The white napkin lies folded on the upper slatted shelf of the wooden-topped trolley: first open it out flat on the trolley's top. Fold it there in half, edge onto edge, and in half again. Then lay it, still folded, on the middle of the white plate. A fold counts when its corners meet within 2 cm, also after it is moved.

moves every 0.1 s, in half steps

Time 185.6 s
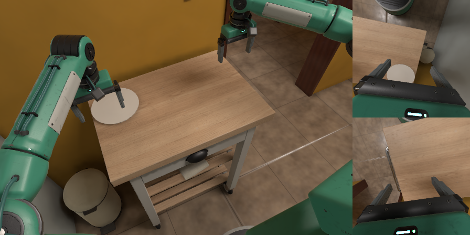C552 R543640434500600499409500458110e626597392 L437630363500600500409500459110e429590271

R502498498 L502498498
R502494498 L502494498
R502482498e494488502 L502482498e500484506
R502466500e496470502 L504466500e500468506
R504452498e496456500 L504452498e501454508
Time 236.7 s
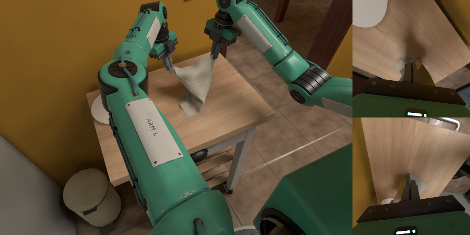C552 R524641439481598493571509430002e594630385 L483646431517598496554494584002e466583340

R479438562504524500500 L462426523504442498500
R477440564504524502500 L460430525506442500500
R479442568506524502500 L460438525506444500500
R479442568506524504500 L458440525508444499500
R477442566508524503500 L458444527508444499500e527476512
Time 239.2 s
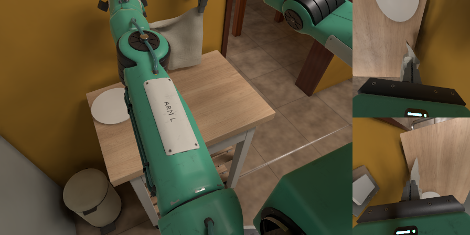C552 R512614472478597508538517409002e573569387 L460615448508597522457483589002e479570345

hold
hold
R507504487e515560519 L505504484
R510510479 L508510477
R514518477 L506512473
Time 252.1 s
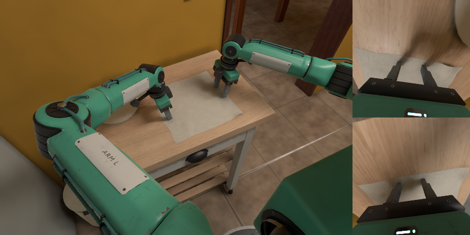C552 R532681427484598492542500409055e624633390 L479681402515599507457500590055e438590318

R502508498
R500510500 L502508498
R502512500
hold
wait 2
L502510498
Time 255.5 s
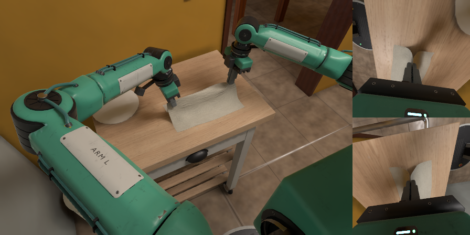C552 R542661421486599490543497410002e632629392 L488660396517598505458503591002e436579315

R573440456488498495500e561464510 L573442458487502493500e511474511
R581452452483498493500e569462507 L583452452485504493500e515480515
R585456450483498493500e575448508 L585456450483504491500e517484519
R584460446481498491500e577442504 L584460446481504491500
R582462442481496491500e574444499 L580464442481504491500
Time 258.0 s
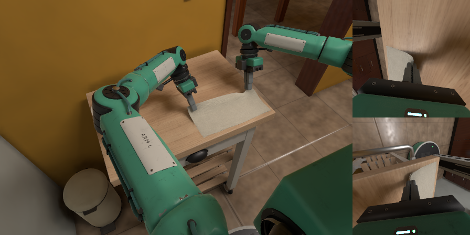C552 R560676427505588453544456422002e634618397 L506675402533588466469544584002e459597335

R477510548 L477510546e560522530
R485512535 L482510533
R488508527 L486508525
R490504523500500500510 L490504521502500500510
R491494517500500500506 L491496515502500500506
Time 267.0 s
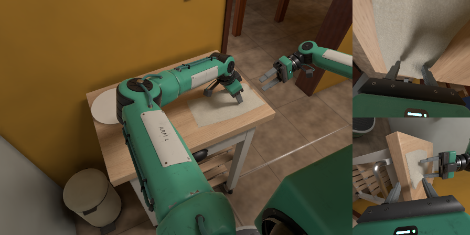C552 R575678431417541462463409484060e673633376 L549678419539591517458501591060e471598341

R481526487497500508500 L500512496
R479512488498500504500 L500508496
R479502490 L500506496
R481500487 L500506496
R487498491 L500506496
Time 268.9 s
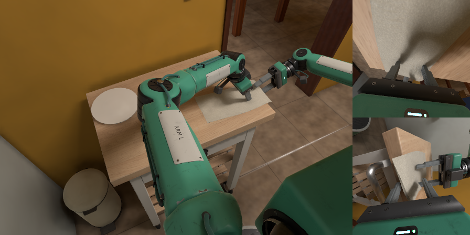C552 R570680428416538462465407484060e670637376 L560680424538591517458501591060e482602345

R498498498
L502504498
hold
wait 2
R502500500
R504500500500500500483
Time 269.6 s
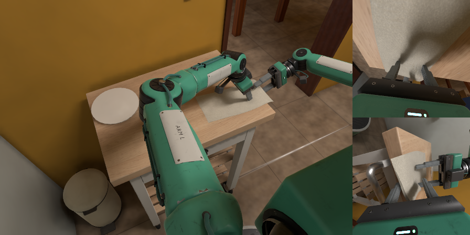C552 R570681428416538462465407484060e669637376 L560680424538591517458501591060e483602345

R506498500
R506498500500500500474
R504498500
R502498500500500500490
R502498500
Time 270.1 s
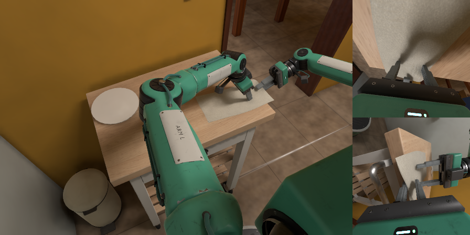C552 R572681429416538462465407485021e670637376 L560680424538591517458501591060e483602345

R504498500500500500479
R504500500
R504500500
hold
hold
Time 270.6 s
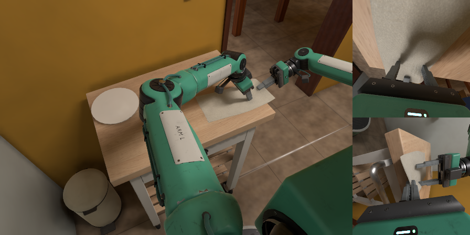C552 R572680429416537461466407485002e670637376 L560680424539591517458500591060e483602345

R502504498502500498500
hold
L498502496
R502500500 L492488495
R500496498502500496500 L483470489
R498486496505500488500 L469442484e461464493
R491474493510500477500 L454426479e447450486
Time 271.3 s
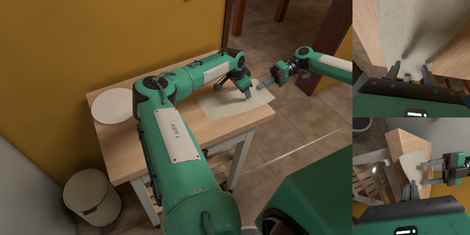C552 R572679429417540462463408484002e671636376 L557674423538591517458500591060e478598344

R481464489517500463500 L430428473498500502500e434452477
R475462488523500452500 L411442468e425464467
R471462486524500448500 L397458467498500502500e423470462
R471462486524500448500 L391466470498500502500
R471466486522500448500 L391470468496500504500
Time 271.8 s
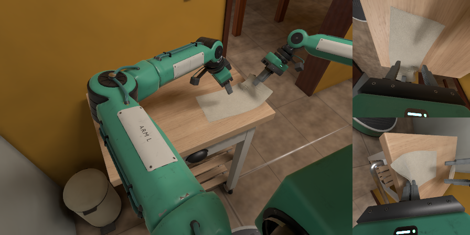C552 R566671427441576473431435468002e672621384 L534660416536592517458500591060e458587335

R471466488522500448500 L393468468
R467468484524500446500 L393468468498500504500e436480451
R463470483524500446500e417458550 L391470468498500504500e442478450
R458474481524500446500e444472530 L391470468498502504500e446480450
R456476481524500448500e389462542 L391470468496502504500
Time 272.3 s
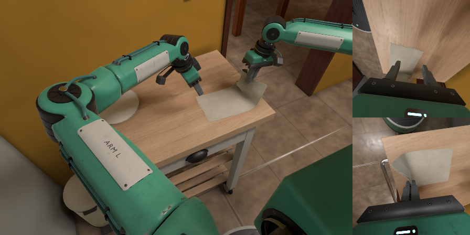C552 R558663423482598492411480459002e655611395 L506653408533593515458500591060e441582321

R452484477524500446500 L391470468
R448486478524500446500 L393470468498500504500
R444498476524502446500 L391470466498500504500e460488447
R440504472524500446500e342468508 L393468468498500504500e465484454
R434520469524500448500e329454495 L393468468498500504500e469490454
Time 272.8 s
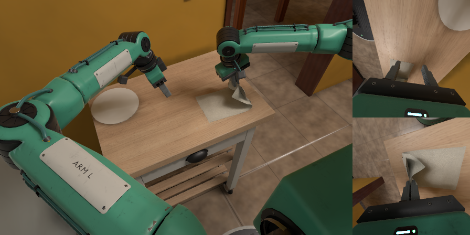C552 R544662418530594513414533461002e620602401 L477645401530595513459500591060e429578306

R430532469524500450500e320450475 L393470468498500504500e475494456
R434538471521500454500e324466457 L393468470498500504500e479492459
R442534474517500461500e346484445 L395468470498500504500e481488465
R460524481512500473500e386496450 L397468467498500504500
R479514488509500485500e431502465 L397468469498498506500
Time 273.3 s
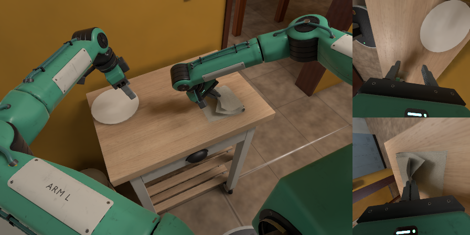C552 R528670411563572528434569470002e580594391 L449638393527596512459500591060e422575294

R494506494504498494500 L406470473498500506500
L418474476498500504500
L439482482498500502500
L461488487498500502500
L483492493
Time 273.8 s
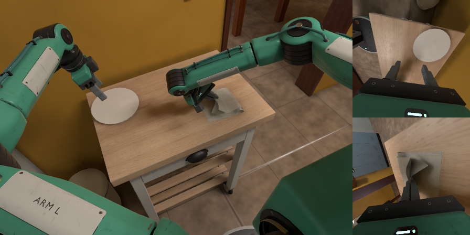C552 R526671411565570530436571470002e577594389 L429632387524596511459500591060e420574288

hold
hold
hold
hold
L502498498
R506498500 L504498498
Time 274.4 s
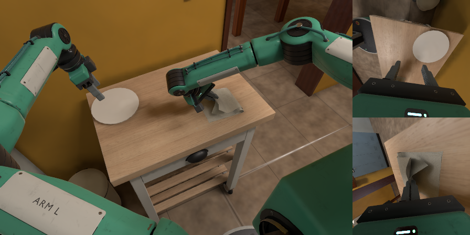C552 R526671411565570530436571470002e577595389 L428632387524597510459500591060e420574288

L506498500
R506498500
hold
hold
hold
R495500488e479492490
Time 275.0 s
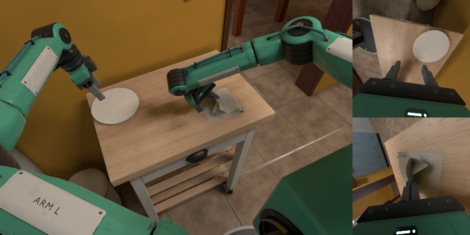C552 R527671411565570530436571470002e577594390 L429632387524597510459500591060e420574288

R486502477e471490484
R480500469e464494481
R478502470
R483508483
R488516495
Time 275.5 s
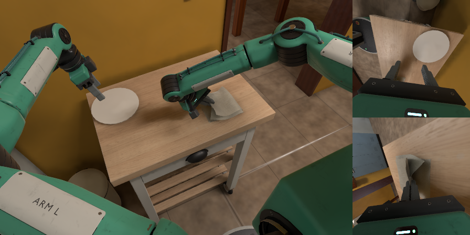C552 R522673405565570530436571470002e571593386 L429632387524597510459500591060e420574288

R494518506
R495518510
R495516512
R495510512
R494500506
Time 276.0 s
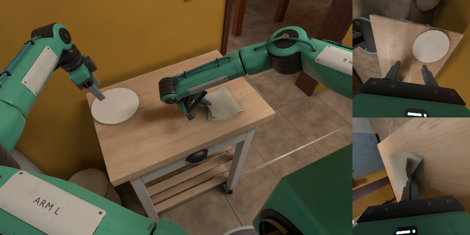C552 R519677408565570530436571470002e568597383 L429632387524597510459500591060e420574288

R492492499500500500517
R485484493
R479478488500500500512
R469468482
R460462479500500504506
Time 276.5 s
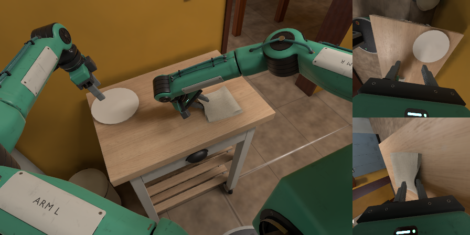C552 R515674406565570529437571470027e564597380 L429632387524597510459500591060e420574288

R471454484495500514500
R489448493488500527508e537452533
R510444505483500539500
R523440508477500548508
R527438510476500550500
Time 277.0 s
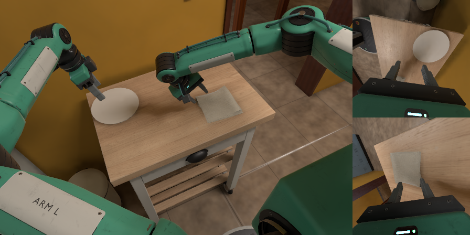C552 R511660405544587520421549463049e577585390 L429632387524597510459500591060e420574288

R527440510478500550508
R541450509478502550500
R561462514479502548503e649500541
R584478518479500544500e661512530
R596486519481500540500e664520516
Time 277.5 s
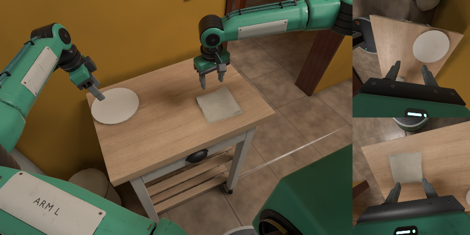C552 R523649408503600502409504458060e615582403 L429632387524597510459500591060e420574288

R594490517483500535500
R581490514484500533500
R561492510488500525500
R540496505493500515500
R518498501496500506500
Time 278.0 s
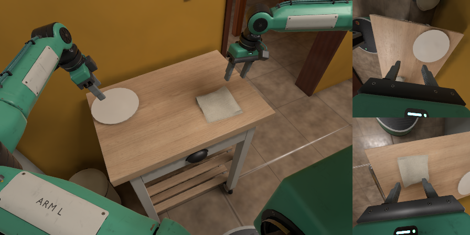C552 R542647412478597490412476460060e646588401 L429632387524597510459500591060e420574288

R506498500
hold
hold
R500504498500500498500 L518504495502500504500e500496500
R500510500500500496500 L538514493506500506500e497494492
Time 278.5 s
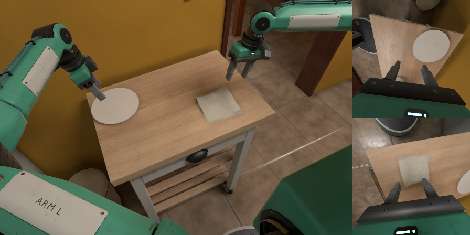C552 R542647412478597489412475460060e647588401 L430633387523597511459500591060e420574288

R496512498500500494500 L561522489513498509500e493500482
R494514498498500494503 L579526488515496513500
R490514497498498494500 L593528485519496515500
R490520495497498492500 L601530484519498515500
R488522497497500490500 L603530484521498516500
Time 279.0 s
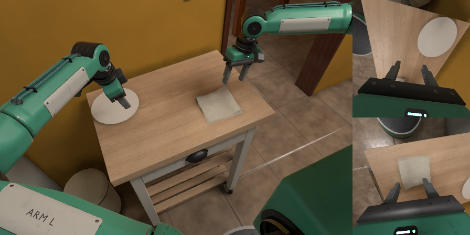C552 R540652412483598487411480459063e641590402 L450640384512596525458482589060e417574282

R486526497495500488500 L603530484521496516500e505494514
R484528497495498486500 L605530484521496516500e508500525
R482530495495498486504 L603530484521496516500e513506539
R480532495495498486500 L603530482521498516500
R479534493495498486505 L603530482521498516500
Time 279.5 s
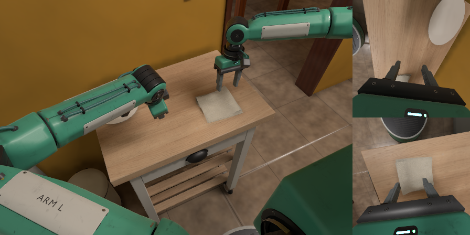C552 R535660411495598483409489459063e629592403 L477648380497590544460459582060e420575288

R480530495495500486500 L603528484521496516500
R482530495495500486506 L603528484521496518500
R484528497495500488500 L603528484521496518500e555538596
R486526495495498490500 L605528484523496518500
R490522497497498492500 L605526484523498516500
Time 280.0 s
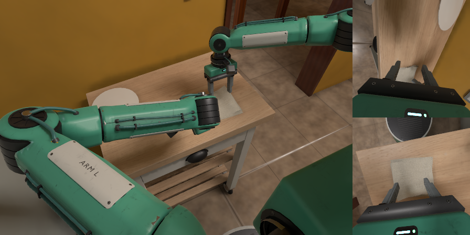C552 R530668411507597478409497459069e616596402 L504656376482578560465438570060e432584311

R492518497500500494500 L605526482521498516500
R496516496500500496500 L603526480521496516500e603554597
R496516496500500496500 L603526482521496518500e617556592
R498516498 L603526482521498518500e624560579
R500516500500500498500 L597530485521498516500e623562563
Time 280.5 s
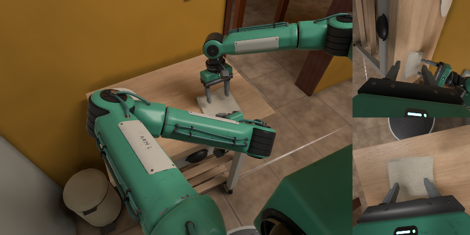C552 R528673410511597477409501459069e611599401 L530663372469561573474421556060e460599335

R500516498 L572534491521498514500e601552543
R500516498 L544540499519498513500
R500516498 L517544507519500509500
R498514498e494504496 L501546512517500509500
R498512496e492506497 L491544517515500507500
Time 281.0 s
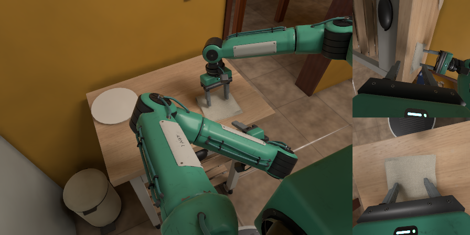C552 R529677410512597477409501458069e610601400 L541673372463546581481411542060e479611341

R500510496e490504499 L491540517512502505500
R502508498 L491526517508502503500
R500506500 L491512517504500502500
R500504498 L489502517
R500504496 L491500517
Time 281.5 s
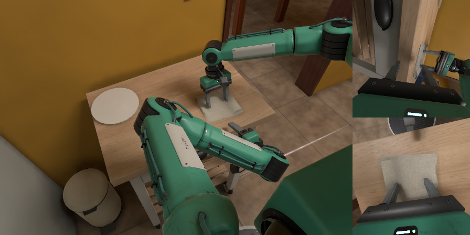C552 R528680410512597477409501458069e609601400 L539680378461538584484407535060e480614341

L495498510
R502500498
R502500498
hold
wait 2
L498500498
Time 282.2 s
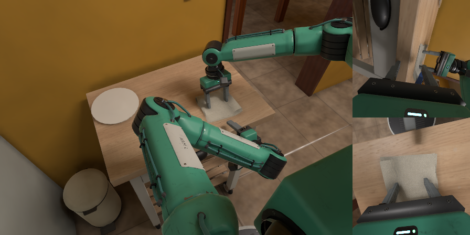C552 R528680410511597477409501458069e609602400 L538680380462538584484408535060e479613341

L498500496
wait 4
R500502498
R500504498
hold
R505506490
R514508477
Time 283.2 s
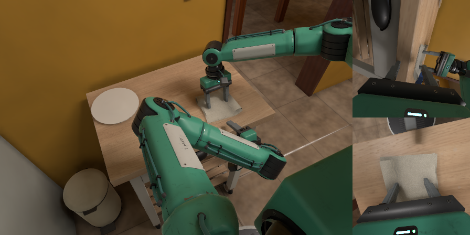C552 R528681410511597477409500459069e610602400 L538680379462538584484408535060e479613341

R521506462
R524506450
R526506444
R524504442
R524504442
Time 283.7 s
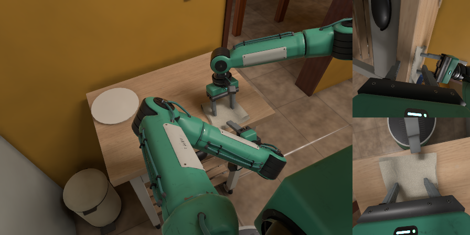C552 R534681399510597477409500459069e618602401 L538680379462538584484408535060e479613341

R524506442
R522504446
R521504452
R514504467
R507504481
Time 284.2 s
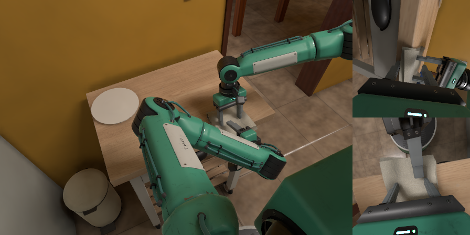C552 R539680388510597477409500459069e623603401 L538680379462538584484408535060e479613341

hold
hold
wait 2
L500500496
L502500494500500500487
L503500492
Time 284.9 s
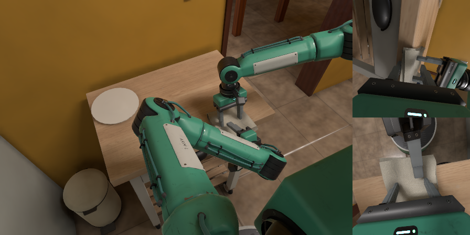C552 R539680388511597477409500459068e623603401 L538681379462538584484408535046e479614341

L503498492502500500482
hold
L502498494500500500489
L502498494
L501500492500500500478
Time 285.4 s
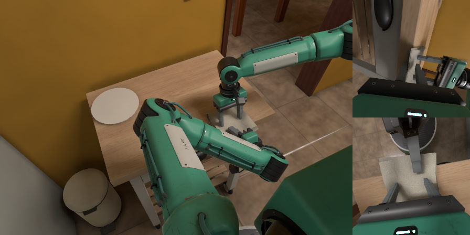C552 R539680388511597477409500459069e623603401 L539681378462538584484407534012e480614341

hold
L502502494
hold
hold
hold
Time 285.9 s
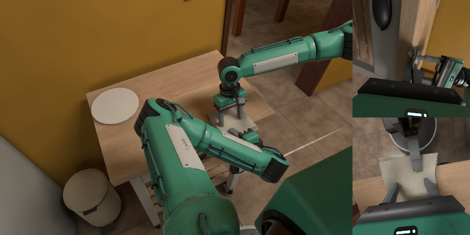C552 R539680387511597477409500459068e623603401 L539680377461535585485406532004e480614341

R502488498 L502506494496500498500e500496502
R502468498 L500502496
R508442503 L500502496496500498500
R523430512504500500500e525460506 L500500494
R554444528506500502500e556460504 L502494494
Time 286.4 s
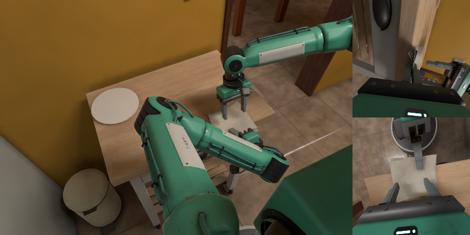C552 R541671389511597478409501458069e626598402 L539679377461536585485407533004e481614341

R581466542508500503500e584470498 L502486494496500498500
R598480553508500503500e598476493 L502464496
R600482555510500505500 L498440496
R600482555510500503500 L484424501494500498500
R596480553510500503500 L471418510490500495500e445430494
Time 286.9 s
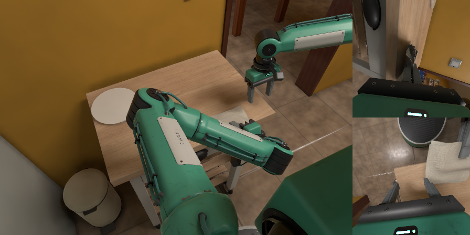C552 R568664404507599486409501459069e652591400 L538666377462541583483409537003e476607342

R590484548510498503500 L453424518483500491500
R579486542508498503500 L443432522479498490500
R559488532506500502500 L436440527479498490500
R538490521 L432446529481500491500
R517494509502500500500 L422456532485500493500e424440451
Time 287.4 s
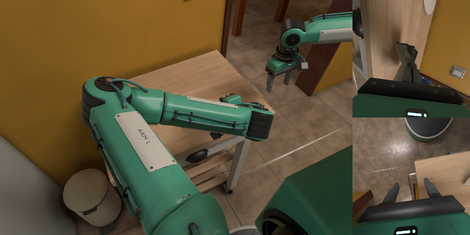C552 R583662413505600492409501458069e669589393 L524651384465556575477417551003e456589334

L414466534487500493500
L408478537492500495500
L406488537
R500500496 L404496537
L403500539500500500500e454486449
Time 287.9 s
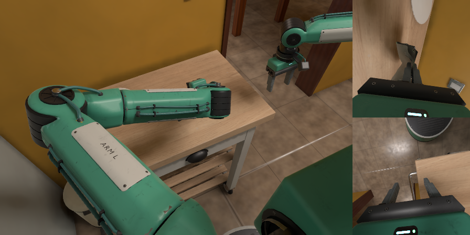C552 R584662413505600492409501458069e670589393 L498647395467562572475421556003e439581319

L403500539e458486451
L403500539e465490454
R500498498e496492502 L402500537e471496460
Re494492502 L402500537e473494462
L402500537
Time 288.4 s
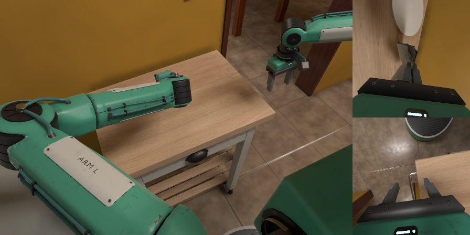C552 R584661413505600492409501458069e670588393 L473647406467562572475421556003e430577307

L402502537
L405500539
L405498539
L404498537
L404498537e500498500
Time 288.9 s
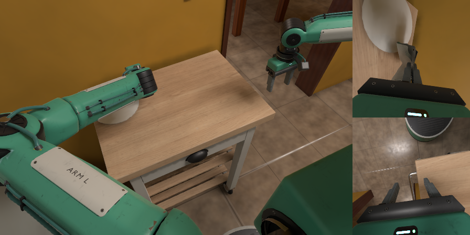C552 R584662413505600492409501458069e670588393 L448648417467562572475421556003e426578301

L405500539e505496508
L405498539
L405498539
L406498537
L416498534
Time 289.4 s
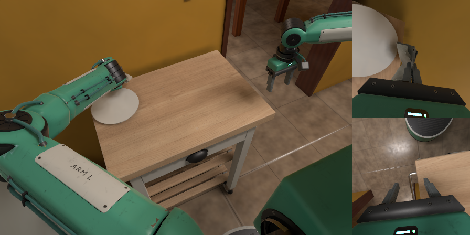C552 R584662413505600492409501458069e670588393 L423648428467562572475421556003e427578303

L428498527
L451498520e516502525
L473496510e514498521
L488494503
hold
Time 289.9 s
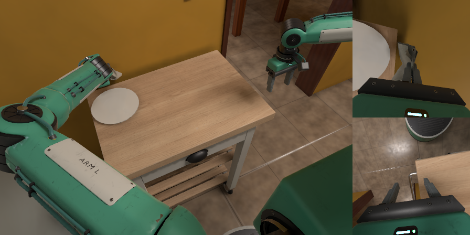C552 R584662413505600492409501458069e670588393 L413649432467562572475421556003e429578306

hold
hold
hold
hold
R498498498
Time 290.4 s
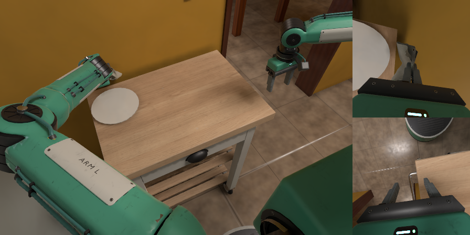C552 R584662413505600492409501458069e670588393 L413648432467562572475421556003e429578306

R498498496 L504500496
hold
hold
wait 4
L507514489
L514532479
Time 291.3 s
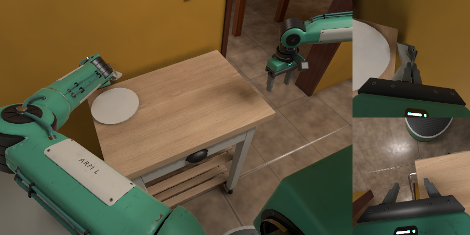C552 R584662413505600492409501458069e670588393 L413649432467562572475421556003e429578306

L520546468
R500498498 L521548462
L523546460
L521540458
L519536458
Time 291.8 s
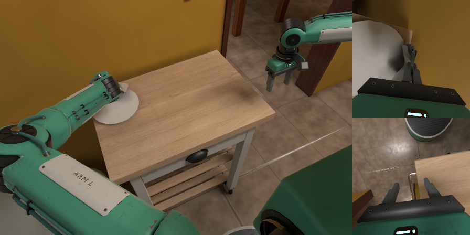C552 R584662413505600492409501458069e670588393 L419661423467561572475421556003e425586300

L517534459
L517534459
L517532457
L515528461
L513526465e495512484
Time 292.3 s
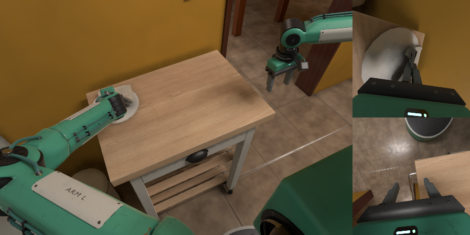C552 R583662413505600492409501458069e670588393 L423670412467561572475421556003e421592293

L512522469
L510520469
L510518469
L510514475
L507510483
